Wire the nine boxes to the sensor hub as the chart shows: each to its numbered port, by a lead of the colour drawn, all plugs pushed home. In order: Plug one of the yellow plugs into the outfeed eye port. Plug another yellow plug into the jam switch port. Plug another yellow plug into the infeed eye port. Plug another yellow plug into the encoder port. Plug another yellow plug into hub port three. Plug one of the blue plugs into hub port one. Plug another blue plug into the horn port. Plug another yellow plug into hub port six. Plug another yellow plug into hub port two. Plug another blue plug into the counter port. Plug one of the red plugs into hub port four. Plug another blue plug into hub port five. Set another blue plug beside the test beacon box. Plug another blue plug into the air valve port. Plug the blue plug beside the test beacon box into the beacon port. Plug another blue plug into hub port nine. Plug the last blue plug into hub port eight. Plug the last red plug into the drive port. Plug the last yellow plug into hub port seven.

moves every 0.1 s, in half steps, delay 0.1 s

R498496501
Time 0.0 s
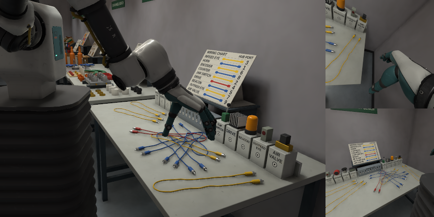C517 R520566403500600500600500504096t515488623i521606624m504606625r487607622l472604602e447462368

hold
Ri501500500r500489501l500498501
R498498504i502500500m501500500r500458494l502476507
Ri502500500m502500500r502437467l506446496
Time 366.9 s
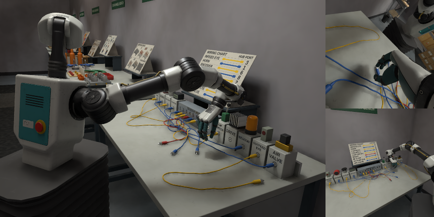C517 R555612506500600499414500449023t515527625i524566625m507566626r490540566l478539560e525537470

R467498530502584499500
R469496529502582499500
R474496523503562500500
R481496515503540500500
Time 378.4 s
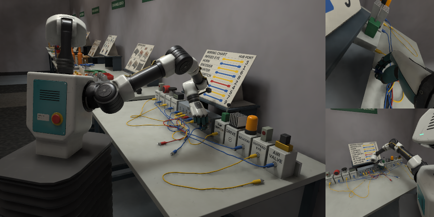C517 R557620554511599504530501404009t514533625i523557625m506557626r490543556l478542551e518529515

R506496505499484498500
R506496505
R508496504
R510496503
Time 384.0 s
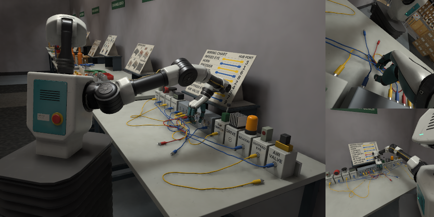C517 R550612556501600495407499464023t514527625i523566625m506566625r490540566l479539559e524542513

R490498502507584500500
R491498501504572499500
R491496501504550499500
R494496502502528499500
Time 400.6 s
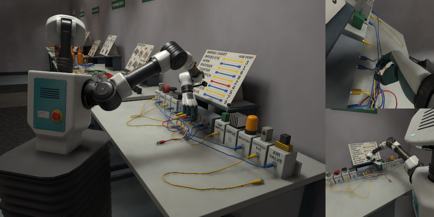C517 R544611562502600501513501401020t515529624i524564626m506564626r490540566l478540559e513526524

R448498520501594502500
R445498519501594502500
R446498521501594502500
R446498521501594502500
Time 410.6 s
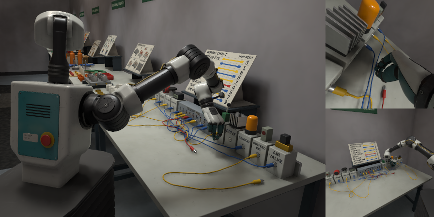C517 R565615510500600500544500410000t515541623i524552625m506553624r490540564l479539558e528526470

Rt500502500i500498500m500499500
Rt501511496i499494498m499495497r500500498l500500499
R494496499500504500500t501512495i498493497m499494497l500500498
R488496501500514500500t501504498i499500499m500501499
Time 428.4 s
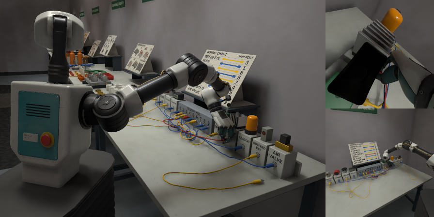C517 R579620517504600502549500413009t515533624i524558625m507556625r490543556l478542551e528534477

hold
R503496500
hold
R503494500
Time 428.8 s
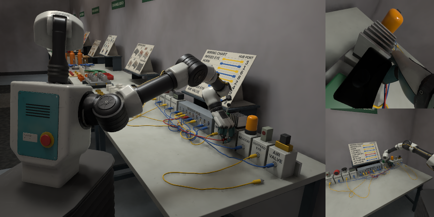C517 R579620517504600502549500413009t514533624i523558625m507556625r490543556l478542551e528535477

R503494500t503527489i498487495m499491495
R506494501m499490495
R507494503t503528488
R511494505
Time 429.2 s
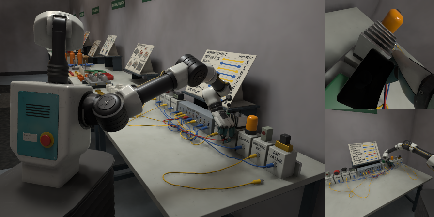C517 R579620517504600502549500413008t514533624i524557625m507556625r490543556l478542551e528535478

R513494505
R515494507
R515494507
Rt508527489
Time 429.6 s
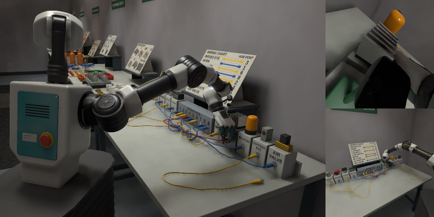C517 R580620517504600502549500413008t511533624i524557625m507556625r490543556l478542551e528536479

R511492505
Rt511527489
Rt508527490m499488494
hold
R507492503
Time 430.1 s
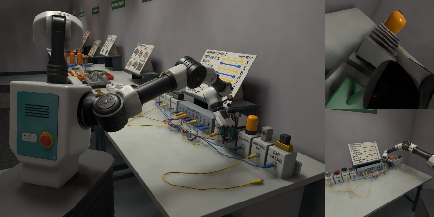C517 R581620518503600502549500413008t509533624i524557625m507556625r490543556l478542551e528537479

R504492502
R500492500
R496492498
R494492499
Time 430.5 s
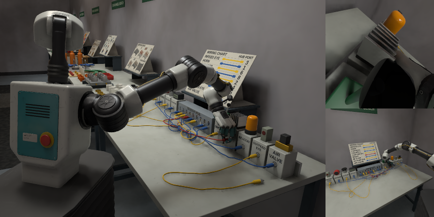C517 R581620518504600502549500413008t510533624i524557625m507556625r490543556l478542551e528536479

R496492498
hold
hold
Rt503514496i498493498m499494497
Rt499500500i500499500m500499500
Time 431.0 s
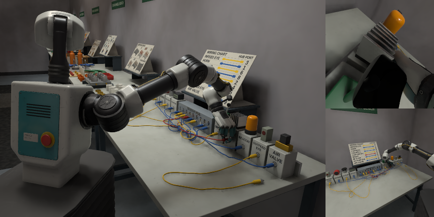C517 R580620518504600503549500413008t511533624i524558626m507556625r490543556l478542551e528535478

Rt500498500i500502500m500502500
Rt500497500i500504500m500504500
Rt502494499i500508499m500510499r500499502l500499501
Rt504495500m500508500r501497503l500500503
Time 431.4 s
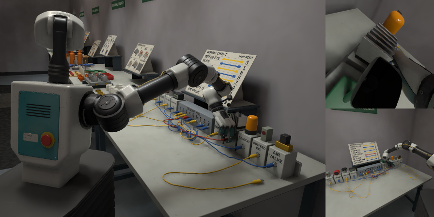C517 R580620518504600503549500413013t510530625i524560626m507558626r490543556l478542551e528535478

Rt504497500i500503500r500498506l500499503
Rt502501500m500501500r500499504l501498506
Rt501502500
Rr500500502l500500503
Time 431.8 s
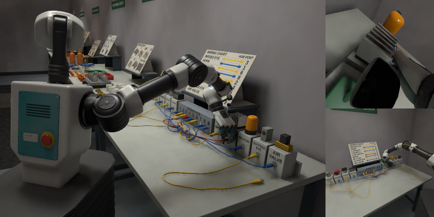C517 R580620518504600503549500413025t514525624i524566626m507566625r490540561l478540555e528535478

R496488498r500500502l501500502
R496472498t500501500r500500502
R478456489500502500500r500500502
R441452471498504504500r500500502
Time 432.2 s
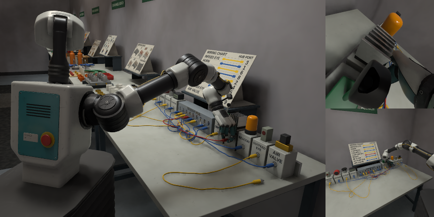C517 R580619518504600503549500413024t515527624i524566626m507566625r490540563l479539559e528534477

R411462457497506507500r500500502
R401478452497508507500
R419492461496508505500
R456498479
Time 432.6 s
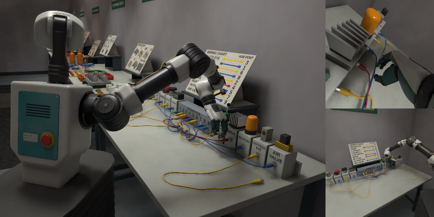C517 R568611512502600502547501412023t515528624i524566626m507566625r490540566l479539559e527524467

hold
hold
hold
hold
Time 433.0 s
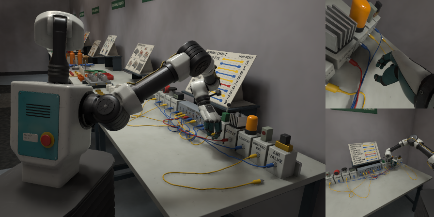C517 R561611508501600500544500410023t515528624i524566626m507566625r490540566l479539559e527523465

hold
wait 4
R507496503
R519498509
R538504520502502499500
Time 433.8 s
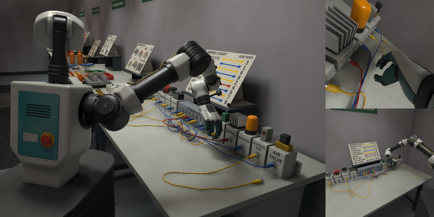C517 R562611508500600500544500410023t515528624i524566626m507566625r490540566l479539559e527523466

R556508527502504499500
R565508533502506499500
R562506532500506497500
R546504524
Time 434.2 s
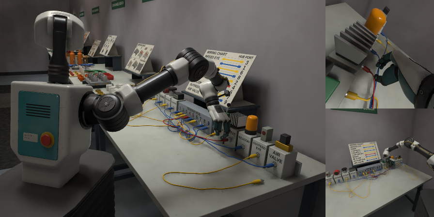C517 R573613515500600501541501409023t515528624i524566626m507566625r490540566l479539559e527529473

R529502514
R512510504
R502520499
R496528498
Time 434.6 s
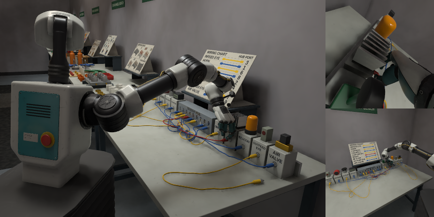C517 R579616518501600501541500409023t515528624i524566626m507566625r490540566l479539559e527535479

R497526500
R497516500
hold
hold
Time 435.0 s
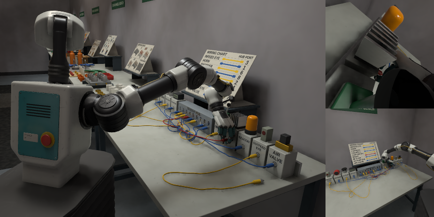C517 R579621518501600501541500409023t515528624i524566626m507566625r490540566l479539559e527538480

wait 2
Rt500505500i500494500m500495500
hold
Rt500505500i499494500m499495500
Rt500499500i499494500m500495500
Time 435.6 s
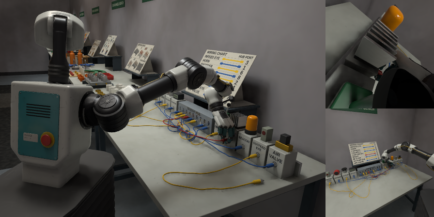C517 R579621518501600501541500409018t515530624i524563626m507564625r490540566l479539559e527538480

Rt500499500i500494500m500495500
Ri500499499m500495500
Rm500495500
Rt500503500i499496499m500499500
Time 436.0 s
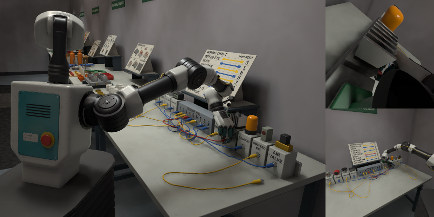C517 R579621518501600501541500409013t515530625i524558627m507558625r490540566l479539559e527538480

Rt501511497i499491498m499497497r500500499l500500499
Rt502519494i498488496m499493495r500500497l500500497
Rt502523492i497486495m499490495
Rr500500497l501500497
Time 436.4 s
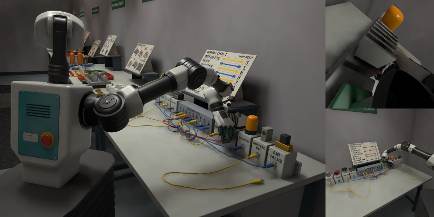C517 R579621518501600501541500409010t515532624i524557626m506556625r490540565l479539558e527538480

Rr500500497l501501498
Rl501501498
Rr500500497l500500498
R498494497
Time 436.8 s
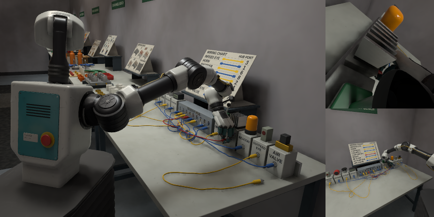C517 R579621518502600501541500409009t515532624i524557626m506556625r490540561l479540555e527538480

R499494496r500501497l500500498
R500492493
R500492493
Rr499501499l500501499
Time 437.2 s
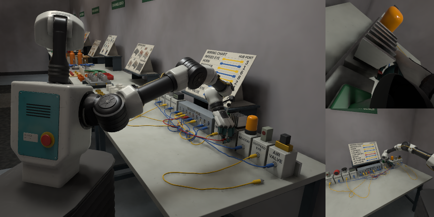C517 R579620517501600501541500409009t514531625i524556626m506555625r490541558l479540552e527538480

hold
hold
R503494498t503526490i497486494m500490495r500501499l500501499
R506494498t503527489
R508492501t504528489r500502499
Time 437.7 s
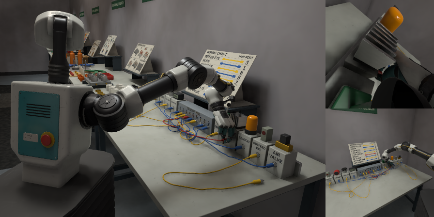C517 R579620517501600501541500409009t513531624i523555626m507555625r490542556l478541551e528538480

R511492505
R509494506
R509496506
hold
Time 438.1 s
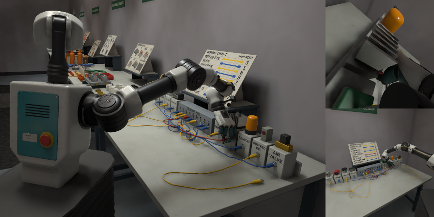C517 R580620517500600500540500408008t512532624i523555626m507555625r490543556l478542551e527539481

R510496503
Rt508528489m498489494
R508494501
R506492498
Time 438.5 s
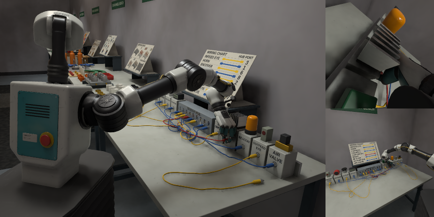C517 R581621518501600500540500409008t512532624i523555626m506556625r490543556l478542551e528540481

R506492498
R506490498
hold
R506490501
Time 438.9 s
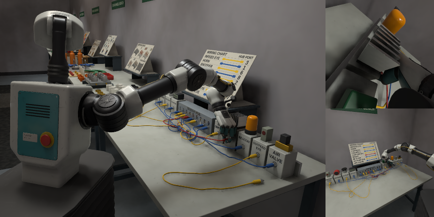C517 R581620518501600501541500409008t511531624i523555626m506555625r490543556l478542551e528540481

R505490504
Rt509528488
R505490504
R505492504
R507492503
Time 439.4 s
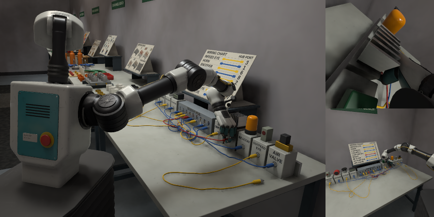C517 R581620518501600500540500409008t511532624i523555626m506556625r490543556l478542551e528540481

Rt510528489
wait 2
R506492501
R503492500
R499492498502500496500
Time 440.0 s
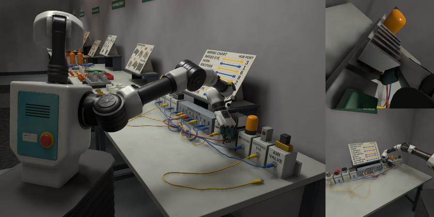C517 R581620518501600500541500409008t512532624i523555626m506555625r490543556l478542551e528540481

R495492496
R492492496
R492492496
R494492495502500499500
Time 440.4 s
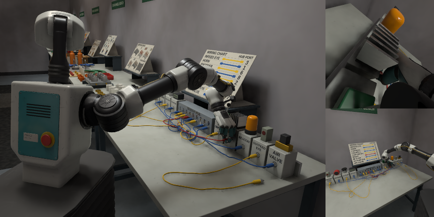C517 R581621518502600501541500409009t514531624i523555626m506555625r490543556l478542551e528538480

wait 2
Rt506522492i498489496m500492496
Rt502508498i499496499m500497499
Rt500499500i500501500m500501500
Rt500497500i499503500m499503500
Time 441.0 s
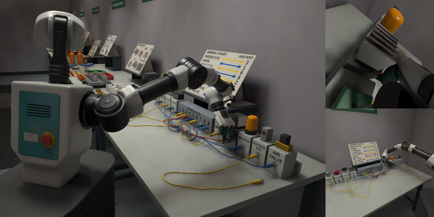C517 R580620517502600502541501409010t515531624i524556626m507555625r490543556l478542551e528537479

Rt500496500i500505500m499505500
Rt500495499i500510499m500509500r500498503l500498504
Ri500508499r500499503l500499503
Rt501500500i500504500r500498506l501498506
